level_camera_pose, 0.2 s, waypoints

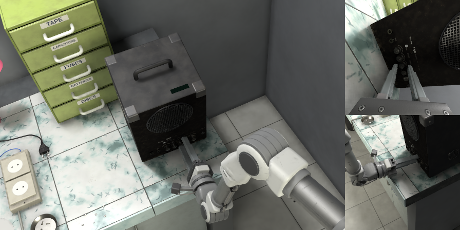R -107 1137 739, -34 9 94, 33 -92 21, 28. Camera 1192, -10 79 60, 99 12 0
R473784435466509594533408521028

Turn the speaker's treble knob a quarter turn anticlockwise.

R476784436466509594533408521028
